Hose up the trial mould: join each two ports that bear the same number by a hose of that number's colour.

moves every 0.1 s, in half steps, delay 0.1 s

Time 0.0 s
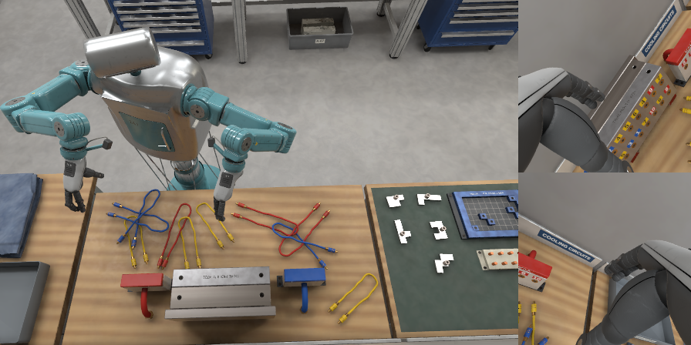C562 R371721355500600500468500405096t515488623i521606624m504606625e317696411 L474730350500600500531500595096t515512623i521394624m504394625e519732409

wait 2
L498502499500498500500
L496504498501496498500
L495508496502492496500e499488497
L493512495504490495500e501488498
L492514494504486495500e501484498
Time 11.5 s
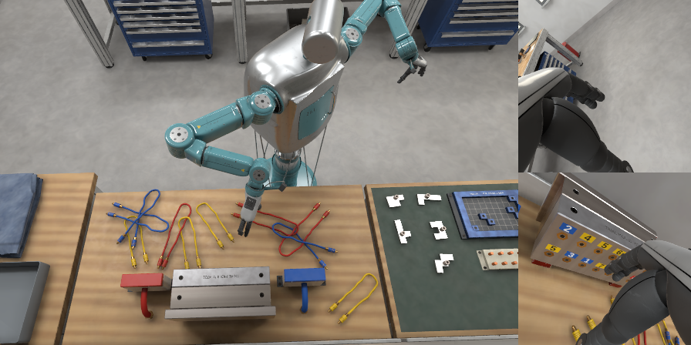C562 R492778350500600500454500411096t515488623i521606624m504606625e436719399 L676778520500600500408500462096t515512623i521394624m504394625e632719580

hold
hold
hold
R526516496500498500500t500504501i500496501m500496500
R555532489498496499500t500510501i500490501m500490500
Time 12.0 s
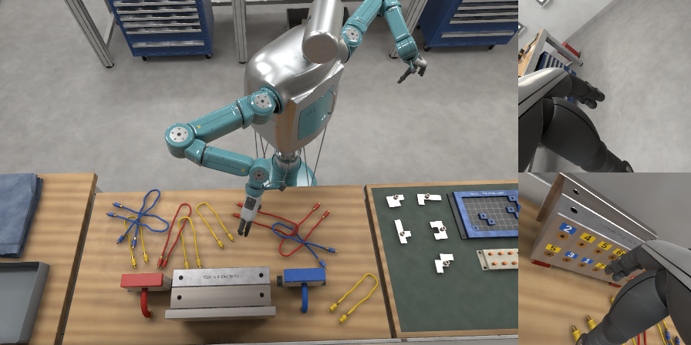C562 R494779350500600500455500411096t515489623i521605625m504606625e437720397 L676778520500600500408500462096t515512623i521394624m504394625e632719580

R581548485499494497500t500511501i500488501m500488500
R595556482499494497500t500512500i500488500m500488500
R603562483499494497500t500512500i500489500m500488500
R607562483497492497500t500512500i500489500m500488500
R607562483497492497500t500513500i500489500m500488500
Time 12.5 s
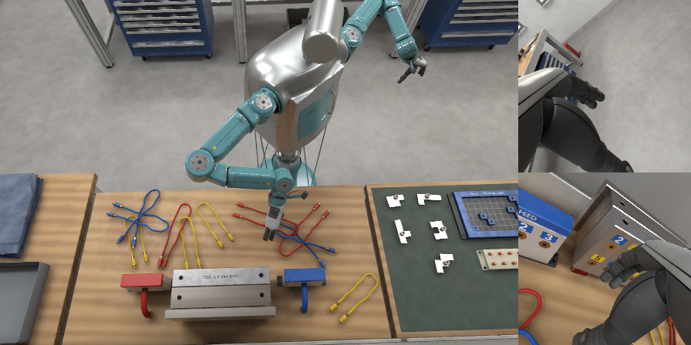C562 R519793345502600499460500408064t515507624i521586626m504587625e457730375 L676778520500600500408500462096t515512623i521394624m504394625e632719580

R606562482497494497500t500512500i500489500m500488500
R606562482497494497500t500511500i500488500m500488500e599544458
R606562482497492497500t500509500i500489500m500489500e601542467
R603560483497492497500t500508500i500494500m500495500
R598558484499492497500t500503500i500497500m500496500
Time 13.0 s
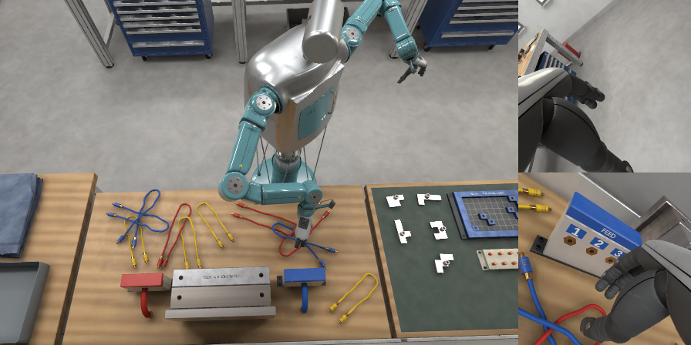C562 R547810340504600497466499406032t515522624i521570626m504570625e483742364 L676778520500600500408500462096t515512623i521394624m504394625e632719580

R590552484499494497500t500503500i500499500
R577546487497494497500t500504499i500495499m500497499
R563536490t500501500i500499500m500499500
R549528493499496497500
R528514495
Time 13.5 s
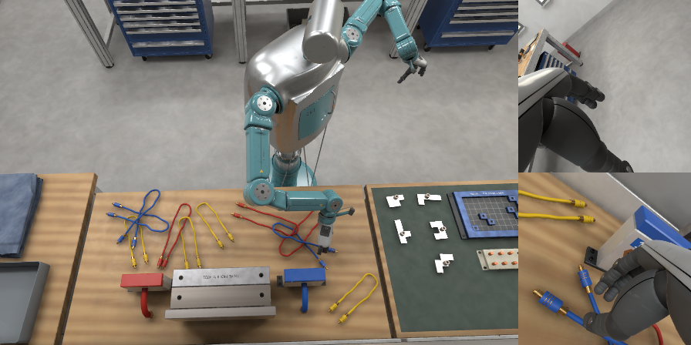C562 R566821337506600496470499405027t515526624i521567625m504568625e501750364 L676778520500600500408500462096t515512623i521394624m504394625e632719580

R508504497i500501500
R501500498
hold
R502504501
R508518501e514504502
R515534500e526512505
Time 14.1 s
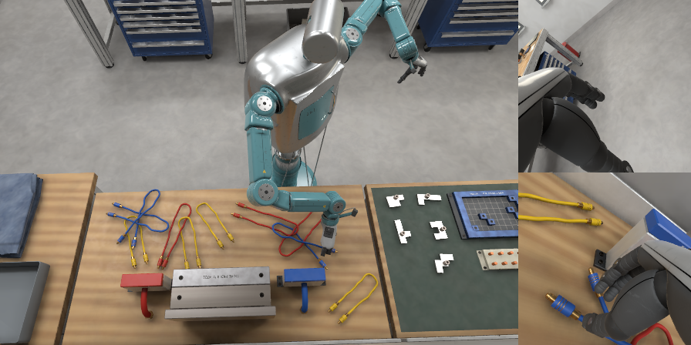C562 R568823337507600496471498404028t515525624i521568625m504568625e503751365 L676778520500600500408500462096t515512623i521394624m504394625e632719580

R516540498
R512540498
R507536499
R504530500
R502518501
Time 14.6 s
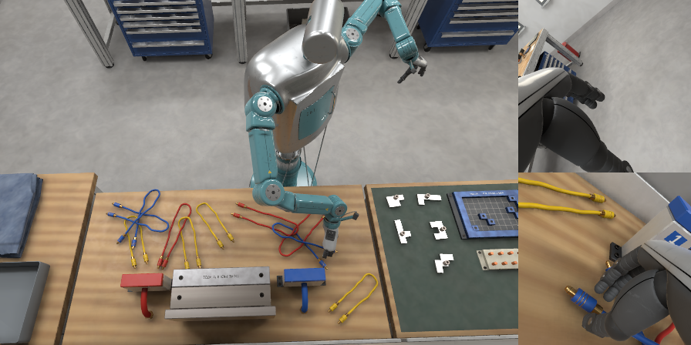C562 R571832336507600496470499404028t515525624i521568625m504568625e508756367 L676778520500600500408500462096t515512623i521394624m504394625e632719580

hold
hold
Rt500506500i500495500m500495500
R500502500
Ri500495500m500495500
Rt500505500i500494500m500495500
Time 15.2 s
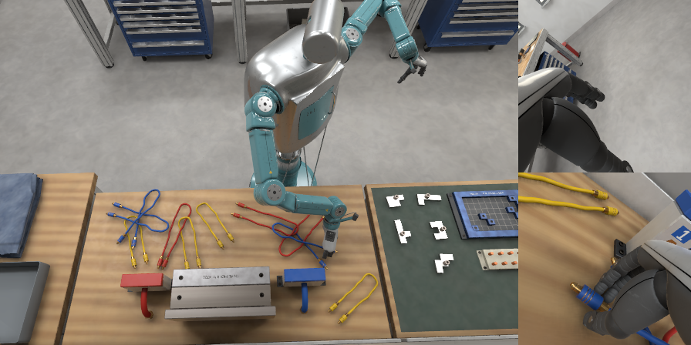C562 R571834336507600496471498404020t515529625i521564626m504564625e508756367 L676778520500600500408500462096t515512623i521394624m504394625e632719580

Rt500505500m500495500
Rt500505500i500494500m500495500
Rt500500499i500500499m500495500
Rt500503499i500497499m500499500
Rt501518494i499488496m500496498
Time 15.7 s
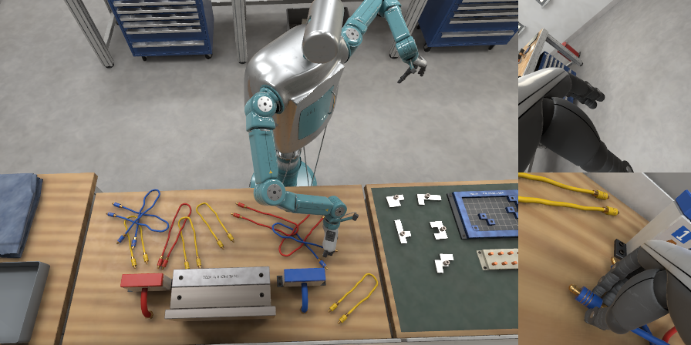C562 R571834336507600496471498404014t515531625i521561626m504558626e508756367 L676778520500600500408500462096t515512623i521394624m504394625e632719580

Rt504533487i499479492m500492496
Rt505542479i498473487m501488494
Rt505540479m501487493
hold
R501504498t505540479i497473486
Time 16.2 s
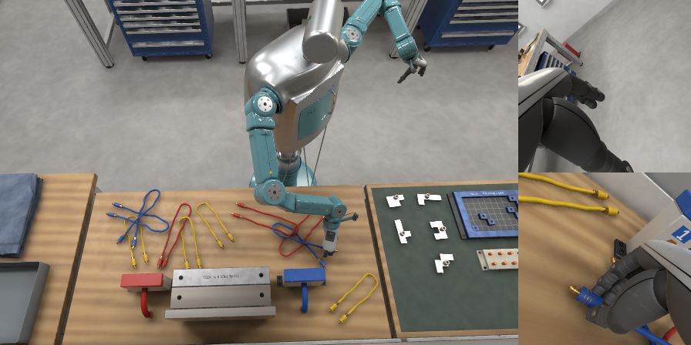C562 R571834336507600496471498404010t515534624i523559626m505558625e508756367 L676778520500600500408500462096t515512623i521394624m504394625e632719580

Ri497472486
R500506500
R500508500
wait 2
R500484500
R500460500
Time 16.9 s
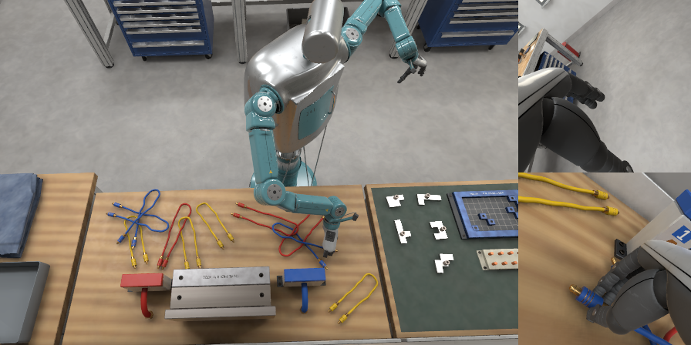C562 R571833337507600497471499404010t514534624i521559626m505558625e508756367 L676778520500600500408500462096t515512623i521394624m504394625e632719580

R501440498e488468486
R497432501
R489420500501504498500
R478414499501508498500
R446426499503520499500
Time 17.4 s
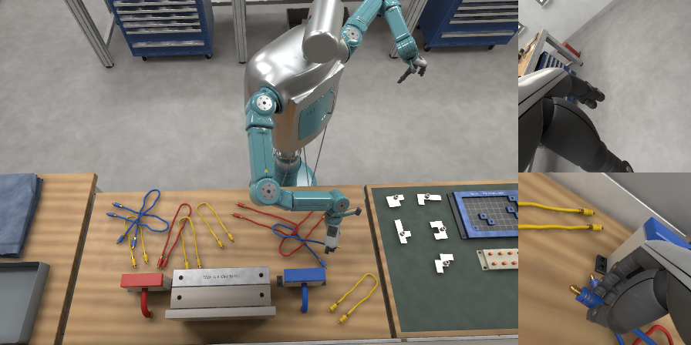C562 R569814336508600496468499405010t514534624i521559626m505558625e502748363 L676778520500600500408500462096t515512623i521394624m504394625e632719580

R415446500505532498500
R394466503506540496500e424474500
R387478504505542498500e424474504
R385484503505544498500
R386488501505544498500
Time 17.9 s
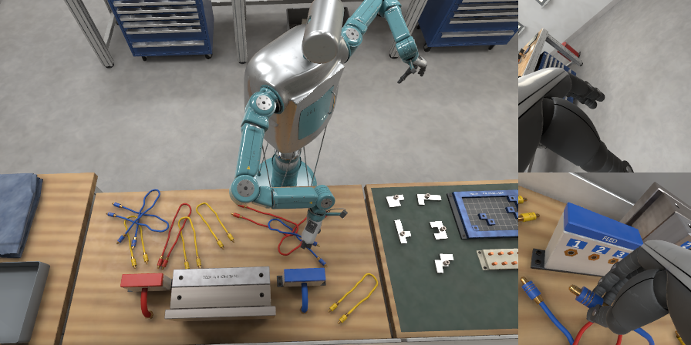C562 R542805337510599497438504422010t514534624i521559626m505558625e482741364 L676778520500600500408500462096t515512623i521394624m504394625e632719580

R384496500505544498500
R384502502505544498500
R384508500506544496500
R386512501504542495500
R387518499504542495500
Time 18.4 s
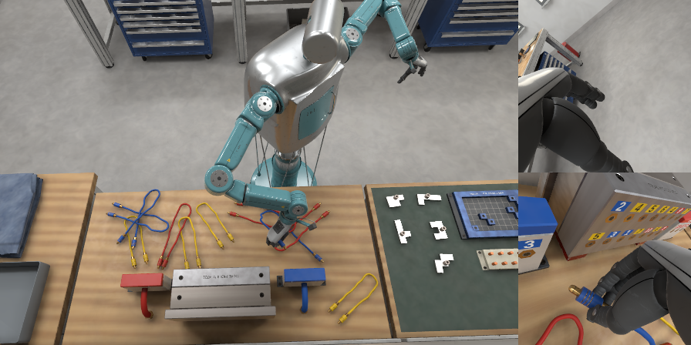C562 R512805337513599497413510452010t514534624i521559626m505558625e462735372 L676778520500600500408500462096t515512623i521394624m504394625e632719580

R387524499502542496500
R388528498502542496500
R390530496502542496500
R403528493502540496500
R420528488502534496500
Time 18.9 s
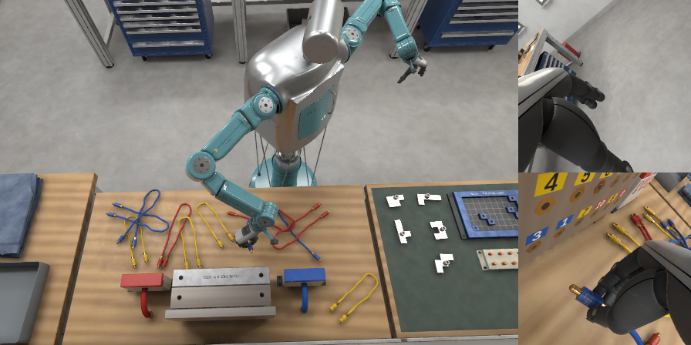C562 R484813336515599493402514488010t514534624i521559626m505558625e450728380 L676778520500600500408500462096t515512623i521394624m504394625e632719580

R446526479501528498500
R466524472498522499500
R487516479500514500500
R497506492
hold
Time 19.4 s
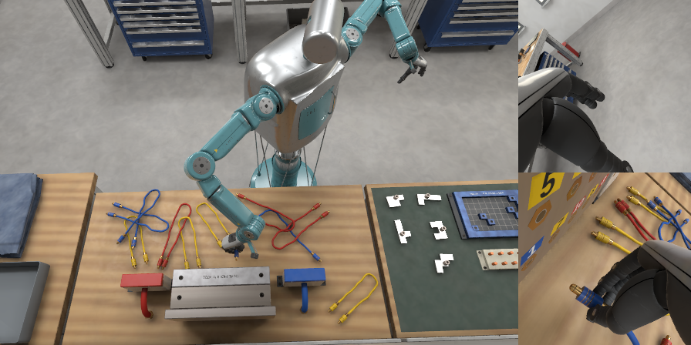C562 R476818332515598491401516506010t514534624i521559626m505558625e451729379 L676778520500600500408500462096t515512623i521394624m504394625e632719580

hold
R500498480500496500500
R502498460
R504498450501496498500
R503498453500496500500
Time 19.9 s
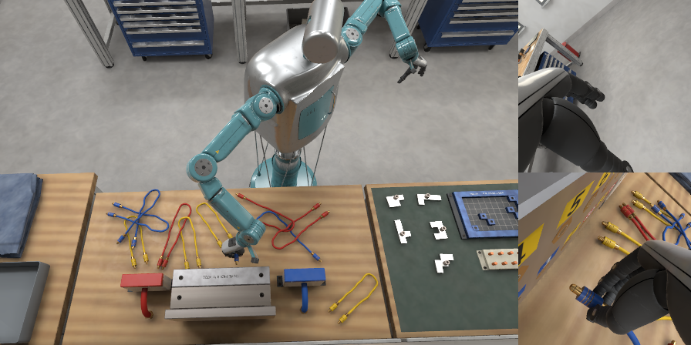C562 R476817325516598492401516504010t514534624i521559626m505558625e453731377 L676778520500600500408500462096t515512623i521394624m504394625e632719580

R501498463
R500500474
R502500481
R502498481498500499500
R503498482498502499500
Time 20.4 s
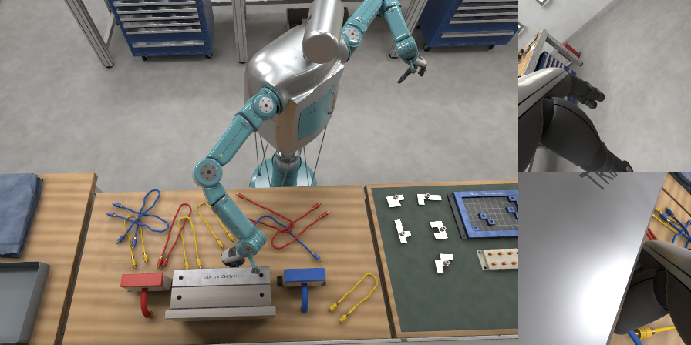C562 R476817318515598492401516503010t514534624i521559626m505558625e457734375 L676778520500600500408500462096t515512623i521394624m504394625e632719580

R504496480498504499500
R503498482498504499500
hold
hold
hold
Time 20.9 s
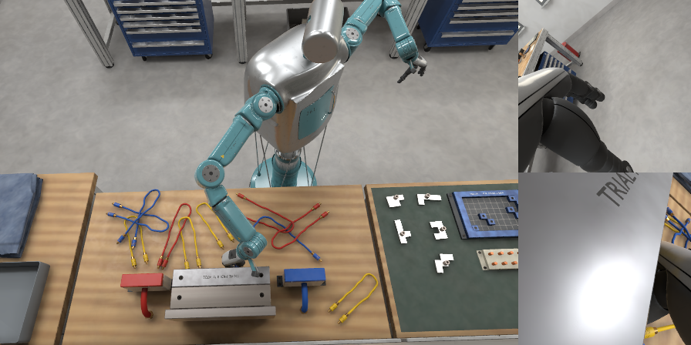C562 R476817317515598491401516505009t512534624i520559626m505559625e458735374 L676778520500600500408500462096t515512623i521394624m504394625e632719580

Rt508539480m500486494
Rt506530487i500480491m500491496
Rt504510496i500495497m499500499
Rt503495500i500505500m499507500
Rt503493500i499506500m500507500
Rt504492501i499506500m500507500
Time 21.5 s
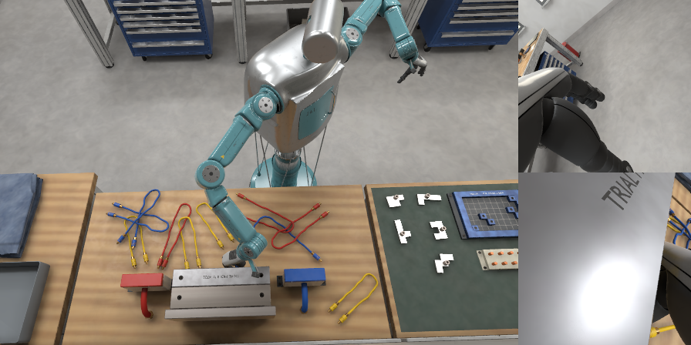C562 R477817315516598490401516505018t514531624i521564625m504564625e459735374 L676778520500600500408500462096t515512623i521394624m504394625e632719580

Rt501495501m500503500
Rt500499500i500501500m500501500
R501500503m500499500
R500502511497496501500
R497504523496492500500
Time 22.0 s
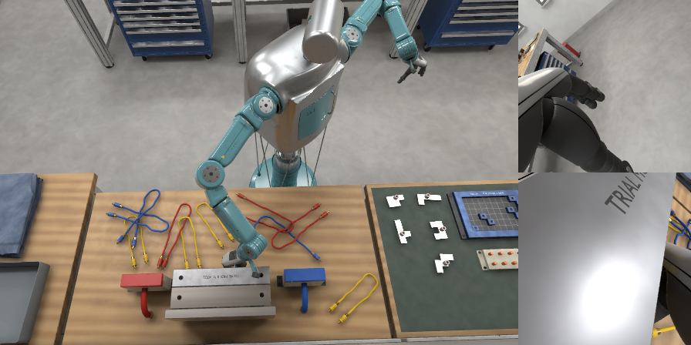C562 R477817316516598490401516504024t515527624i521567625m504566625e458734374 L676778520500600500408500462096t515512623i521394624m504394625e632719580

R494504528496490500500
R495504526496490500500
R498502514497494501500
hold
hold
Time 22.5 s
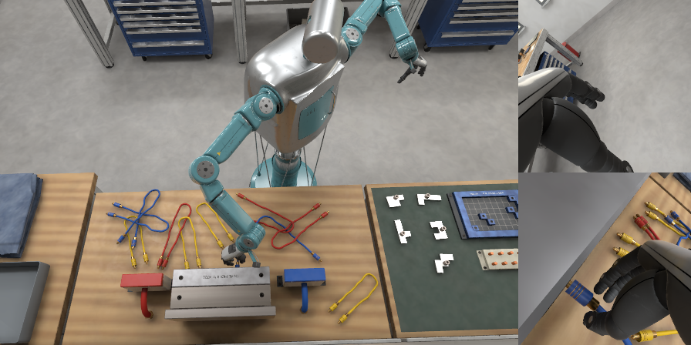C562 R476818321516598488401515497024t515527624i521566625m504566625e454732377 L676778520500600500408500462096t515512623i521394624m504394625e632719580

Rt500502500i500497500m500498500
Rt500504500i500495500m500495500
Ri500495500
Rt500504500i500494500m500495500
Rt500504500i500494500m500495500
R499500502t500499500i500494500m500495500
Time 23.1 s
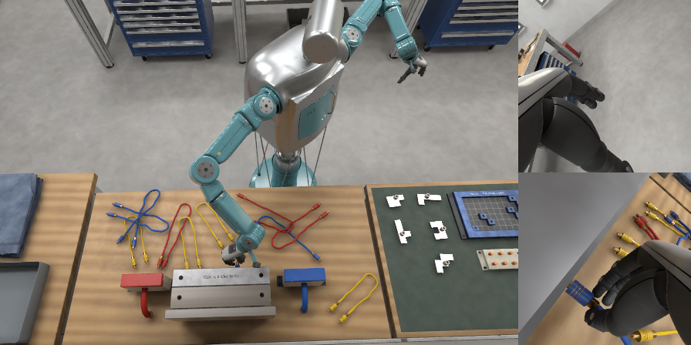C562 R476818321516598488401516497013t515531624i521559626m504560625e454732377 L676778520500600500408500462096t515512623i521394624m504394625e632719580

Ri500494500m500495500
Ri500499500m500495500
Rm500495500
Rm500495500
Rt501514496i499489496m500497498
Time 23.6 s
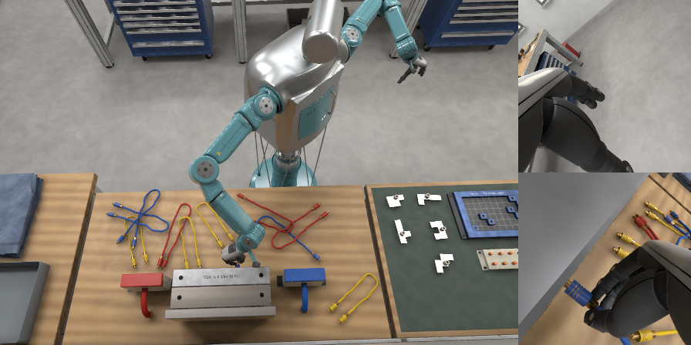C562 R476818321516598488401515497010t515530624i521557626m504553626e454732377 L676778520500600500408500462096t515512623i521394624m504394625e632719580

Rt502523492i498482493m500495496
Rt502523492i498483493m501495496
Rt502521493i499484494
R500500500
Rt503524491i501481492m500493496
Rt503526490i499480491m500492496
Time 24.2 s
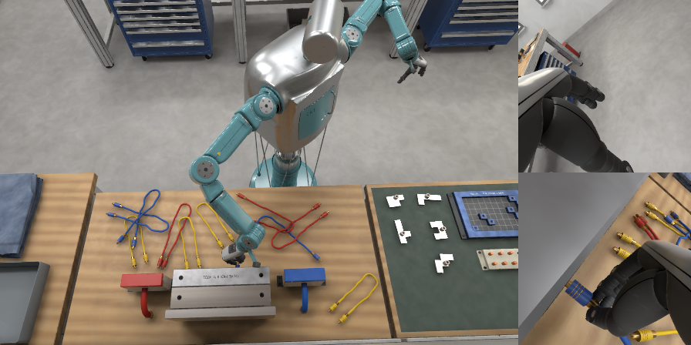C562 R476818321516598488401515497005t515533624i521554626m505553625e454732377 L676778520500600500408500462096t515512623i521394624m504394625e632719580

Rt503527490i499479491m500491496
R496498498506500501500t503528489i501478491
R495496496511500500500t503529488i499477490m500490495
R498496488t504531487i498476489m500489494
R500494485t504533485i498474487m501488493
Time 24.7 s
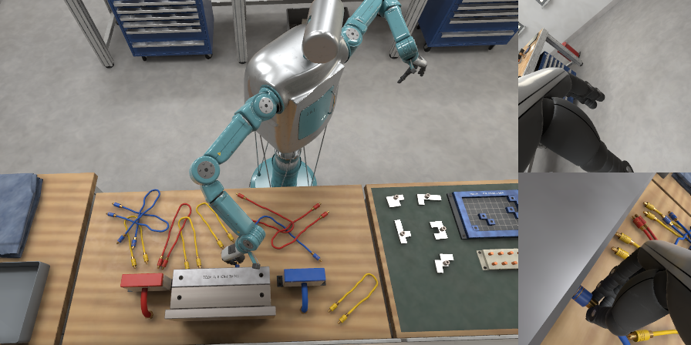C562 R475817321515599492401515498005t515533624i521554626m504552625e455732376 L676778520500600500408500462096t515512623i521394624m504394625e632719580

R502494479498500499500t505537482i497471485m502487493
R504494476496500498500t506541479i497469483m502485492
R504494469494500498500t506544475i497466481m499484491
R503492467493500497500
R506496472t507545475i496466481m502484491
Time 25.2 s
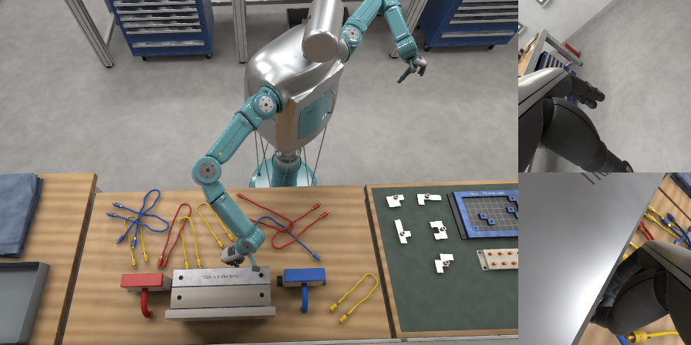C562 R475817319515599493401515498004t514533624i521553626m503552626e456733376 L676778520500600500408500462096t515512623i521394624m504394625e632719580

R505496478t508546475m503483491
R503500493498500499500t507543477i497468482m503484491
R502504505500500500500t506540481i497470484m502485492
R503506508502498501500t505536485i497473487m503486493
Rt504532488i497476489m502488494
